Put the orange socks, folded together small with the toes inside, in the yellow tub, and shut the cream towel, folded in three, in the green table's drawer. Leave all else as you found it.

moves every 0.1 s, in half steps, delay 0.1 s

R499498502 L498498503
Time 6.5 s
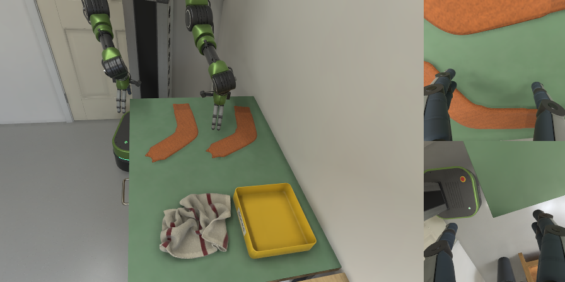C544 R417713516500600500496500400126t500425646i512574647m488574647e381628572 L527697484500600500504500600126t500575645i512426647m488426647e497614544

E490500
E465501
E432502
E406503
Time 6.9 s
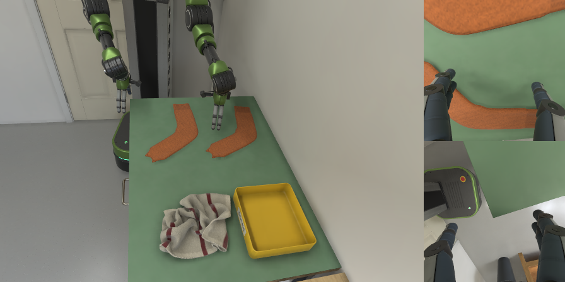C544 R417712516500600500496500400126t500425646i512574647m488574647e381628572 L527697484500600500504500600126t500575645i512426647m488426647e497614544

E397503
L498496501 E409503
E439502
hold
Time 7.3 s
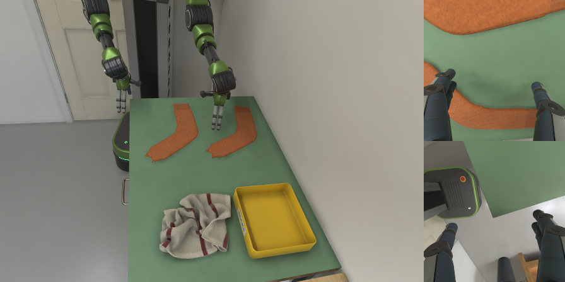C544 R417712516500600500496500400126t500425646i512574647m488574647e381628572 L527697484500600500504500600126t500575645i512426647m488426647e497614544

hold
hold
hold
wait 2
R478490489494514500500t500503500i500497500m500497500 L494498496492490494500t500497500i500504500m500504500
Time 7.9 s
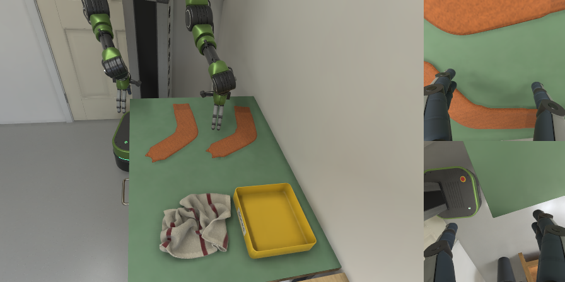C544 R417712516500600500496500400126t500425646i512574647m488574647e381628572 L527697484500600500504500600126t500575645i512426647m488426647e497614544

R457478475490528500500t500511500i500489500m500489500 L488498492482478489500t500488500i500512500m500512500
R437466464486542498500t500512500i500488500m500488500 L480494489474468485500t500488500i500512500m500512500
R425456462484550499500t500511499i500489499m500489499 L476490491469460483500t500489500i500511500m500511500
R413448465482556499500t500510499i500490499m500490499 L472482495465454483500t500489500i500511500m500511500
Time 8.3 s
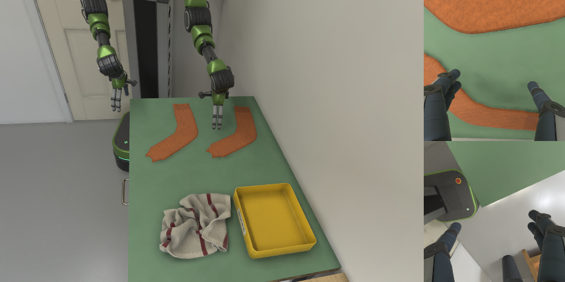C544 R412710512500600496484496401113t500434646i512564647m488564647e378629574 L526697482505600493494508600113t500566646i512436647m488436647e495618548

R405442467482562501500t500511500i500489500m500489500 L468474501464448485500t500489500i500511500m500511500
R397434475482566501500t500512500i500488500m500488500 L464464511464444489500t500489500i500511500m500511500
R393426483484570499500t500513500i500487500m500487500 L459454519462438493500t500489500i500511500m500511500
R390420497484574499500t500512500i500488500m500488500 L453446531464434497500t500489500i500511500m500511500
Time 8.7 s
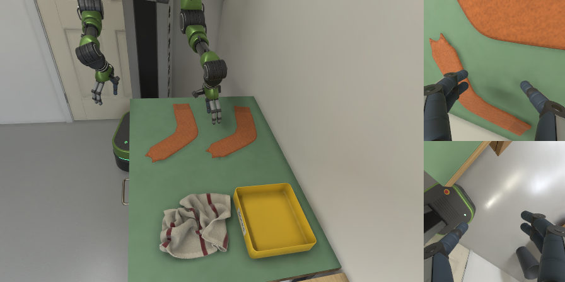C544 R397701506497599487452487413088t500447646i512552647m488552647e371632582 L521693481518595476468528591088t500553646i512448647m488448647e489625560

R390416507486576496500t500512500i500488500m500488500 L447438542464432501500t500489500i500511500m500511500
R395412521488576496500t500512500i500488500m500488500 L442432554468430507500t500489500i500512500m500512500
R401410531490576494500t500512500i500488500m500488500 L438428564472428515500t500489500i500512500m500512500
R413410541492574492500t500512500i500488500m500488500 L434428570477428521500t500488500i500512500m500512500
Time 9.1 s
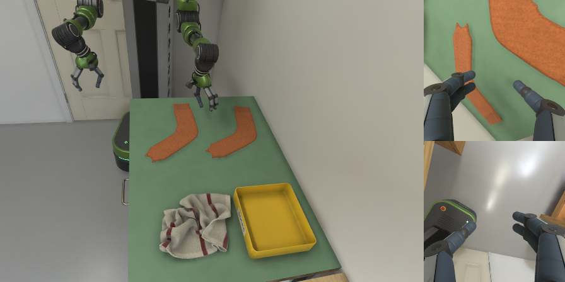C544 R379687506492598481420482443059t500461646i512538647m488538647e367634593 L513683487530589467438545564063t500540646i512461647m488461647e483631577

R423412546494572492500t500508498i500494499m500494499 L430428576481430525500t500496499i500503499m500503499
R436416550496568490500t500502500i500498500m500498500 L426430580485432528500t500486496i500511497m500511497
R448422554498566488500t500506499i500496499m500496499 L423432584491434534500t500497500i500502500m500502500
R460428553500560486500t500516495i500487497m500487497 L421436583497438536500t500487497i500510498m500510498
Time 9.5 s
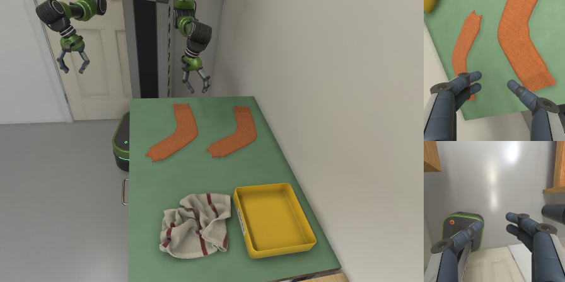C544 R365672513489598481403485482038t500472645i512528646m488528646e367634604 L502671499532589469413541528042t500530645i512471646m488471646e478634593

R472434551502556486500t500504500i500497500m500497500 L422440580501444538500t500501501i500500501m500500501
R482442549504550486500t500512497i500489498m500489498 L424446574505450538500t500492498i500506499m500506499
R491450544503544484500t500491503i500505502m500505502 L428452570509454538500t500505502i500498501m500498501
R499460538505538484500 L432458562513458538500i500498501m500498501
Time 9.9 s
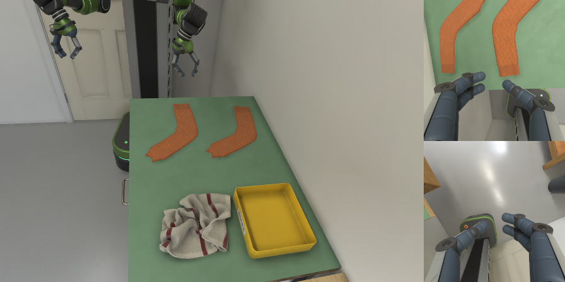C544 R359661521491598485401493515023t500481643i512521645m488521645e369634611 L489661512522595478403522496029t500523644i512477646m488477646e475634604

R505466534506532486500 L438464556515464536500
R509474528508526486500t500496501 L443472546515468532500
R511480522508522488500 L453478537515474528500
L469486523511484520500
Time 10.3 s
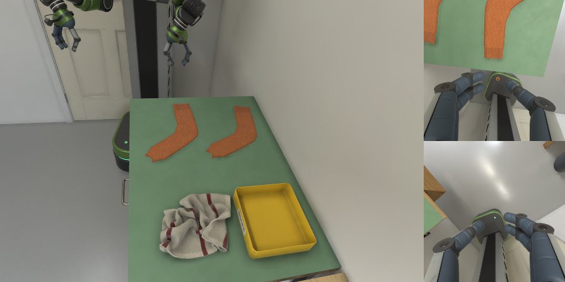C544 R360655527497599489406501534034t500474645i512525647m488525647e371633615 L477655522506599488403503475034t500526645i512475646m488475646e474633610

L484492512
R500498504502502498500
R500500502
hold
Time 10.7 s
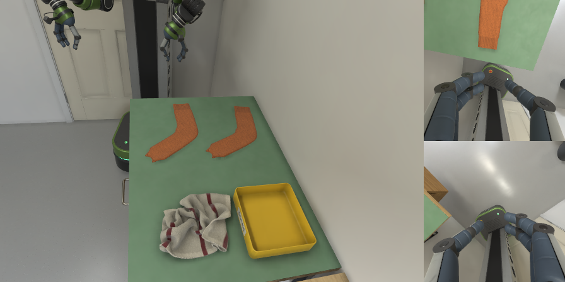C544 R361653529500600491408504540034t500473645i512525647m488525647e371633615 L473653525499600493405497468035t500526646i512475646m488475646e474633611

hold
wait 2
R500498504 L500500504
hold
L500500504500498500500
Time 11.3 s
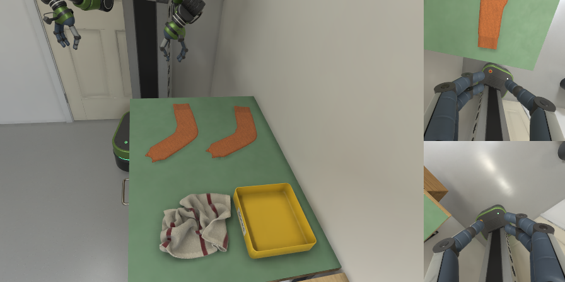C544 R361653529501600492408504540034t500473645i512525647m488525647e371633615 L473653525499600493405496468035t500526646i512475646m488475646e474633611

hold
hold
L500498502
hold
B501499501
